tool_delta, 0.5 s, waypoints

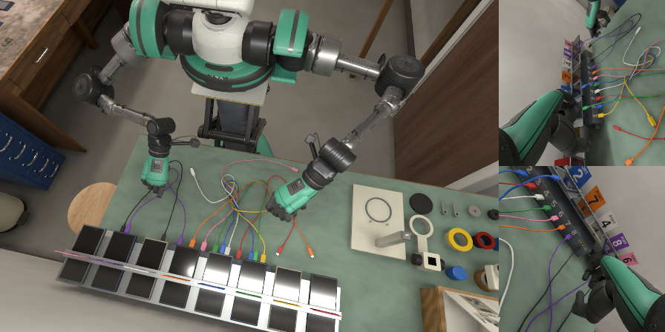R -298 803 298, -25 97 -4, -5 -5 -100, 12, tips 17 28 107, 17 67 108, 6 44 74, -10 40 66, -21 39 60. L 100 678 172, 8 93 -36, 97 0 23, 14, tips 17 -26 106, 17 -68 108, 6 -44 75, -10 -40 66, -21 -39 60. Base. Camera 909, 0 91 42, 100 0 0

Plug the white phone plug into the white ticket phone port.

R535454507515508563501t500500500i500500500m500500500r500500499l500500500 L500500500500500500501t499501500i500500500m500500499r500500499l500499499 B500500500
